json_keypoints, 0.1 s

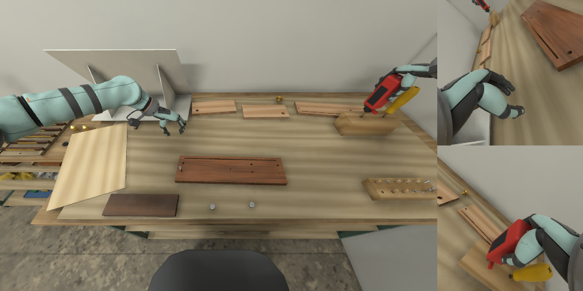R 614 -548 190, 4 11 -99, 100 0 4, 34, tips 2 16 103, 16 62 105, 4 65 105. L 565 167 54, -5 2 -100, -31 95 4, 34, tips 13 -16 105, 18 -62 105, 4 -63 105. Base. Head 0 42. Camera 166 -2 480, 62 0 -79, 0 -100 0
{"right": {"points": [609.1, -562.0, 309.5, 586.8, -548.4, 189.3, 641.2, -548.4, 191.5], "thumb": [1.9, 16.2, 102.9], "index": [15.8, 61.9, 104.8], "middle": [4.5, 64.6, 105.4]}, "left": {"points": [570.5, 164.6, 173.5, 556.7, 193.0, 54.6, 573.3, 141.6, 52.7], "thumb": [12.8, -15.9, 104.7], "index": [17.8, -62.4, 105.2], "middle": [3.6, -62.6, 105.2]}, "base": [0.0, 0.0, 0.000], "head": [-0.001, 0.732]}

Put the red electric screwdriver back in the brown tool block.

{"right": {"points": [608.4, -561.5, 305.3, 593.0, -547.8, 185.5, 632.6, -547.7, 187.0], "thumb": [14.1, 60.4, 82.8], "index": [16.8, 33.7, 94.1], "middle": [4.0, 44.9, 98.8]}, "left": {"points": [570.1, 165.2, 173.7, 556.2, 193.6, 54.8, 572.9, 142.1, 52.9], "thumb": [12.7, -15.6, 105.0], "index": [17.7, -62.3, 105.0], "middle": [3.5, -62.3, 105.1]}, "base": [-0.1, 0.0, 0.000]}
